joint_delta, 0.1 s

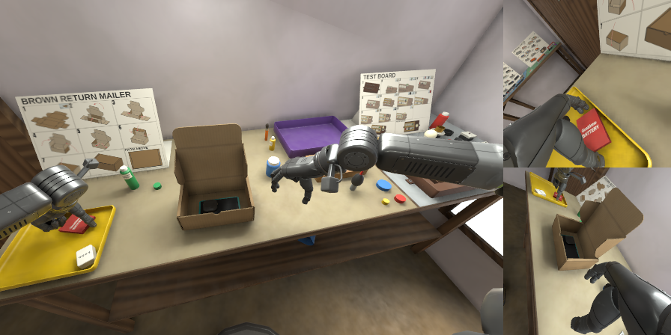R joints 109 70 -110 124 84 -46 11, 422 -213 117, 0 0 -100, 71 70 0, 74, tips 15 2 124, 24 91 126, 6 91 125, -10 40 66, -22 39 59. L joints 76 55 -83 91 44 -94 109, 529 415 18, 0 0 -100, -31 -95 0, 87, tips 14 4 124, 24 -98 125, 7 -98 125, -10 -40 66, -22 -39 60. Torso joints 249. Base. Camera 115 -20 541, 70 -18 -69, -23 -97 2

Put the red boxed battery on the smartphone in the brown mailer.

R500499500499500500500501t500500500i500499500m500499500r500500500l500500500 L495499499497498506502501t500500500i500500500m500500500r500500500l500500500 B500500500
